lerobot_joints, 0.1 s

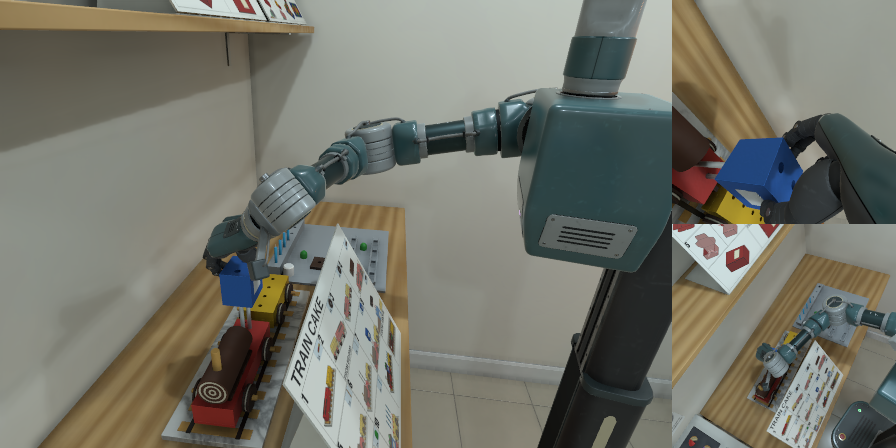R joints 77 -3 -89 83 32 -101 58, 558 132 218, 11 -48 -87, 97 22 0, 52, tips 15 13 124, 24 81 126, 7 81 126, -10 42 57, -22 41 52. Torso joints 794. Base. Camera 191 674 615, 29 -86 -43, -94 -33 3
{"j1.pos": 77.5, "j2.pos": -2.9, "j3.pos": -89.3, "j4.pos": 83.0, "j5.pos": 32.3, "j6.pos": -101.4, "j7.pos": 58.2, "grip.pos": 55, "thumb_x.pos": 15.2, "thumb_y.pos": 13.3, "thumb_z.pos": 124.3, "index_x.pos": 24.1, "index_y.pos": 80.6, "index_z.pos": 125.6, "middle_x.pos": 6.6, "middle_y.pos": 80.6, "middle_z.pos": 125.5, "ring_x.pos": -9.8, "ring_y.pos": 42.1, "ring_z.pos": 57.2, "little_x.pos": -21.9, "little_y.pos": 41.5, "little_z.pos": 52.0, "t1.pos": 794.0, "forward.pos": 0.0, "left.pos": 0.0, "turn_left.pos": 0.0}

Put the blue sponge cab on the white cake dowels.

{"j1.pos": 77.3, "j2.pos": -2.8, "j3.pos": -89.6, "j4.pos": 82.8, "j5.pos": 32.2, "j6.pos": -100.9, "j7.pos": 57.7, "grip.pos": 39, "thumb_x.pos": 15.5, "thumb_y.pos": 20.4, "thumb_z.pos": 123.8, "index_x.pos": 23.4, "index_y.pos": 77.5, "index_z.pos": 125.0, "middle_x.pos": 6.4, "middle_y.pos": 76.9, "middle_z.pos": 124.3, "ring_x.pos": -10.0, "ring_y.pos": 41.4, "ring_z.pos": 57.6, "little_x.pos": -21.5, "little_y.pos": 41.5, "little_z.pos": 51.9, "t1.pos": 794.0, "forward.pos": 0.0, "left.pos": 0.0, "turn_left.pos": 0.0}
